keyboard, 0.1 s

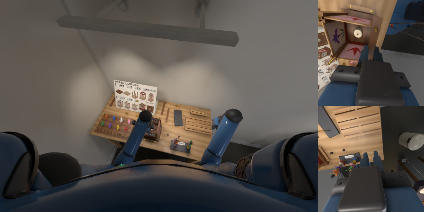R 393 708 269, 6 99 9, 98 -3 -22, 18. L -78 774 274, -1 100 -1, -23 -1 -97, 19. Base. Camera 965, 0 84 54, 100 0 0

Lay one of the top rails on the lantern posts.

L> z15
